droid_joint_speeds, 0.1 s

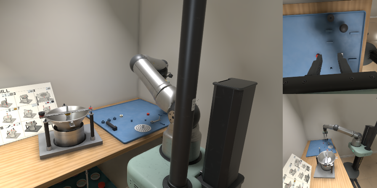R joints 6 67 -69 72 61 79 17, 535 -401 154, 0 0 -100, -100 -3 0, 39. Torso joints 590. Base. Camera -352 550 567, 72 -63 -29, -65 -76 2

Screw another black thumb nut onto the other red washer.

[0.69, 0.29, 0.20, -0.82, -0.02, 0.14, 0.18, 0.65, 0.000, 0.000, 0.000, 0.00]
